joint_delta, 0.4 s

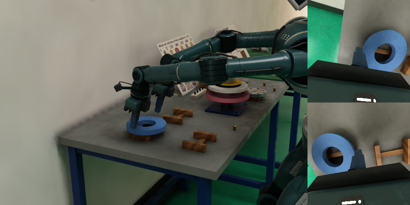R joints 88 -4 -102 50 -98 72 70, 604 34 78, 27 -2 -96, -22 -98 -4, 0. L joints 89 30 -103 60 -87 64 18, 644 225 78, 24 -8 -97, -21 -98 3, 0. Torso joints 420. Base. Camera 157 1524 620, 28 -91 -31, -96 -29 -3

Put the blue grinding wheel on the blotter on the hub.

R490491497484497493495500 L491492499490498492499501 B500500500
